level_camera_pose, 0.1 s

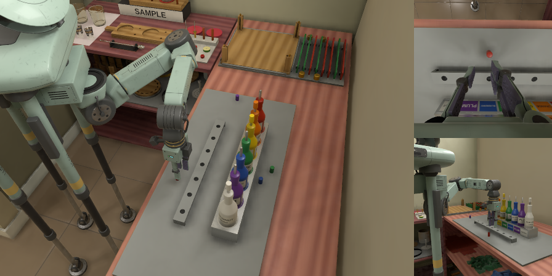R -122 887 659, 0 100 0, 31 0 95, 33. Base. Camera 981, -3 74 67, 100 4 0
R469722415500600500531500595033 B500500500

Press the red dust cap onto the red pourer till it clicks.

R466727419500600500531500595033
